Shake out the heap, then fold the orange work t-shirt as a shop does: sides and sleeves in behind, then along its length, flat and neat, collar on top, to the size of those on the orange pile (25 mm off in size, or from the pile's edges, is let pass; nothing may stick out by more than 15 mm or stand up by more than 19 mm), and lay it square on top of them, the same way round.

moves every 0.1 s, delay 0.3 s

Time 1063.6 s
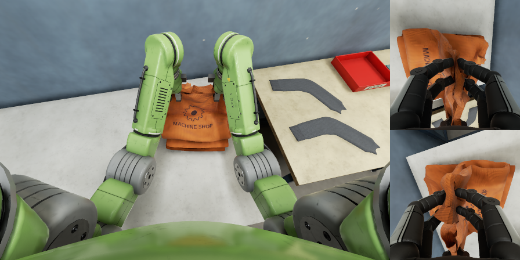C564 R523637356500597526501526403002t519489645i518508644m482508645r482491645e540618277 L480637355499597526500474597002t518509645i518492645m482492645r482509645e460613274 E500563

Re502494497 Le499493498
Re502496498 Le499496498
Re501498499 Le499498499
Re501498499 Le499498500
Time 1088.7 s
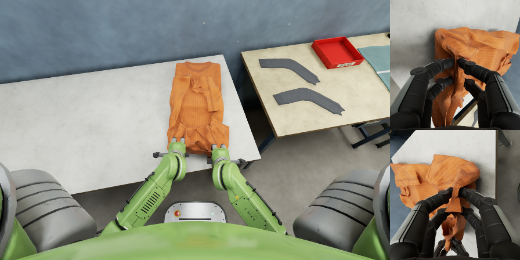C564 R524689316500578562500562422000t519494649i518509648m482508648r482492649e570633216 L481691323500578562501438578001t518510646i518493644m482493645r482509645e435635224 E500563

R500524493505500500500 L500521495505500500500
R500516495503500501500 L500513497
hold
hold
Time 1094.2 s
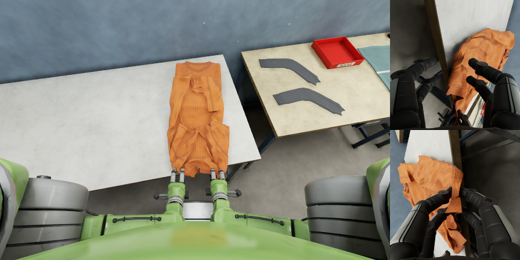C564 R524709297501562579500579438000t519494649i518509648m482508648r482492649e590632237 L481708293501563578501422563053t518530646i518461647m482467647r482530647e412633243 E500563

R500498502487500500500 L498466507488496496500
R500497502487500500500 L498464511488497497500
R500498502487500500500 L499464515489497497500
R499498502487500500500 L500466520490494496500
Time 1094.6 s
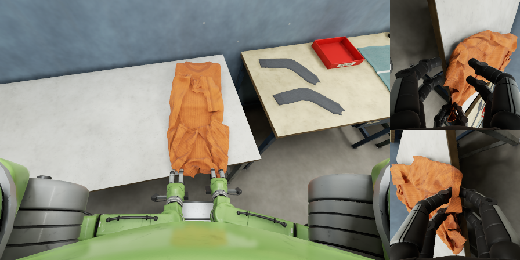C564 R524709297501569572500572431000t519494649i518509648m482508648r482492649e589632231 L480699290499571571497429571044t518530646i518470646m482470647r482530647e408630241 E500563

R500499502488500500500 L500470525492490495500
R500498503489500500500 L501474530493487494500
R501498503490500500500 L501476533494486494500
R500498502490500500500 L500477535494486494500
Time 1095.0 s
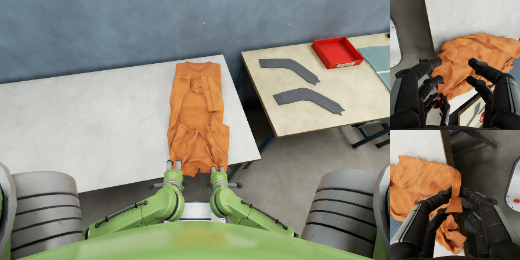C563 R524708298501582558500558418000t519494648i518509648m482508648r482492649e583632221 L480685296500582558489443581044t518530646i518470646m482470647r482530647e413627224 E500563

R500499502489500500500 L499477535494486494500
R500499502489500500500 L500477535494486494500
R500499502489500500500 L500477535494486494500
R500499502490500500500 L500477535493485493500
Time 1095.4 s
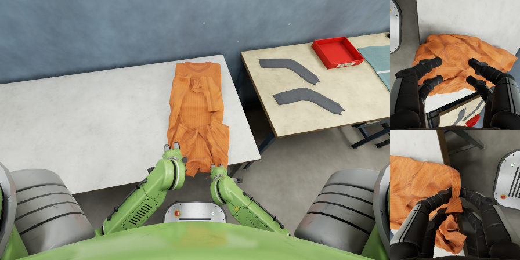C564 R524708298501589545500545411000t519494648i518509648m482508648r482492649e575633217 L480675309498587549468453582044t518530646i518470646m482470647r482530647e430632222 E500563

R500499502490500500500 L500478534493485493500
R500499502489500500500 L500477535494486494500
R500499502489500500500 L500477535494486494500
R499499502490500500500 L500477534494486494500
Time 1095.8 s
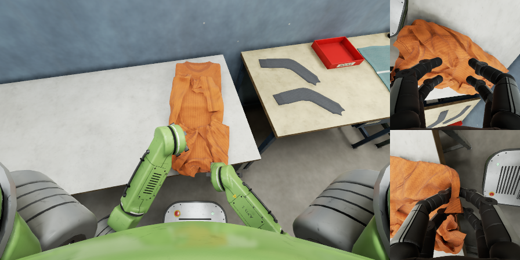C564 R524707299500595531500531405000t519494648i518509648m482508648r482492649e567635218 L480666323497592540448465578044t518530646i518470646m482470647r482530647e445633236 E500563

R500499501490500500500 L500477534494486494500
R500499501492500500500 L500482526495489495500
R500499500 L500490512
R500499499498500499500 L499497501
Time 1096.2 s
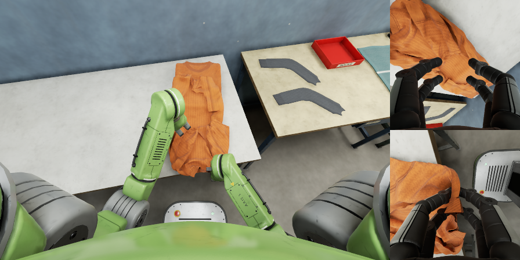C564 R524707299500599516500516401000t519494648i518509648m482508648r482492649e561637222 L480656337499595531430477568044t518530646i518470646m482470647r482530647e454630254 E500563

R500499498
R499499498500500500500 L500499498
hold
hold
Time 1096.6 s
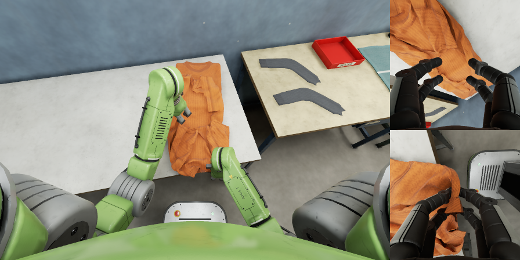C564 R524707299500600508500508400000t519494648i518509648m482509649r482492648e558638225 L480652344500597526423484561044t518530646i518470646m482470647r482530647e457626263 E500563

hold
L500501499
Re501504499 L499504499e500503499
Re501509499 L499508498e500507499
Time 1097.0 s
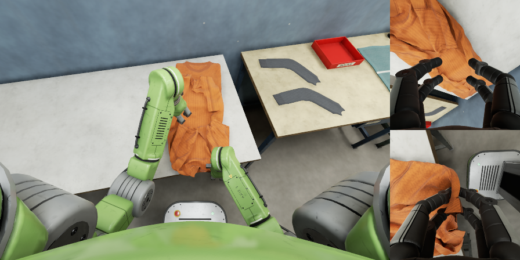C564 R524707299500600508500508400000t519494648i518509648m482509649r482492648e558638226 L480652344500596526423483561044t518530646i518470646m482470647r482530647e457626264 E500563

R500499499e501512499 L499512498e500512500
Re500513499 L500514499e500515500
Re500514500 L500517499e500517500
Re500515500 L500519499e500518500
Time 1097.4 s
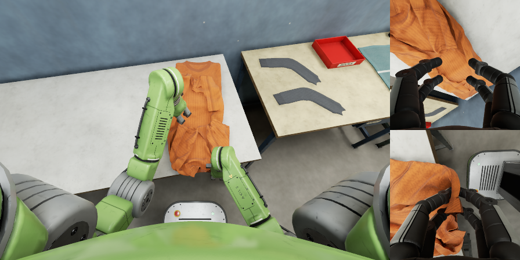C564 R524706299500600508500508400000t519494648i518509648m482509649r482492648e558638225 L480652344500596526423483561044t518530646i518470646m482470647r482530647e457626263 E500563

Re500514500 L500520499e500519500
Re500514500 L500518499e500517500
Re499514501 L500516499e500515500
Re499513502 L500514498e500514500
